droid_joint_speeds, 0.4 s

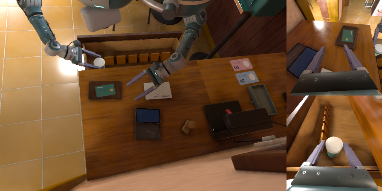R joints 8 33 -51 93 -91 59 -91, 156 4 829, -28 79 -55, 94 33 0, 63. L joints -29 56 9 114 99 -41 122, 319 221 953, 55 -63 -55, -75 -66 0, 64. Torso joints 629. Camera 630 211 1667, -39 7 -92, -21 96 17

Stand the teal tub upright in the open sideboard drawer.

[0.00, 0.05, 0.02, 0.06, 0.02, 0.02, 0.03, 0.12, 0.00, 0.00, 0.00, 0.00, 0.00, 0.00, 0.00, 0.20, 0.000]
